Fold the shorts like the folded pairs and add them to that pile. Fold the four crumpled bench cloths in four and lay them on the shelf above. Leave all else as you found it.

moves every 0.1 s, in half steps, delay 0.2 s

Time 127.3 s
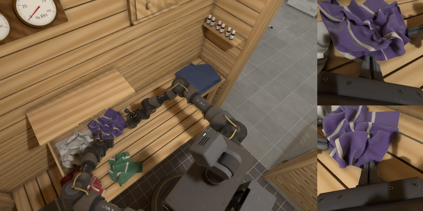C558 R444793397439579507511500599002e536705414 L418793369498579562600500503006e416706272

L500504500500500500495
L500504500
hold
hold
hold
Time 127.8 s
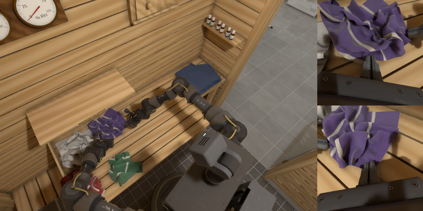C558 R444793397439579507511500599002e536705414 L418793369498578562600500504002e416707272

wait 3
R516498501 L508498498497502499500
R532492502 L517492494
R542486504 L523486493498504501500
R541480502 L523482493
R540480500499498498500 L523482493500502500500
R538482501 L522482491499502498500
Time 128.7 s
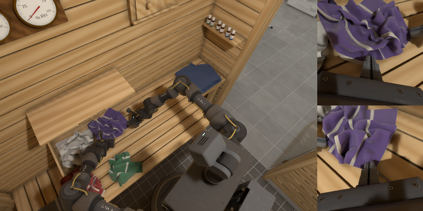C558 R449792398439579507511500599002e540703417 L420792368499579561600500502002e415705272

R538482501e526474516 L521482492499504498500
R538480501e526472516 L523480493
R538478501e528476515 L523478493498504501500
R538476501501498497500e530480514 L522476491
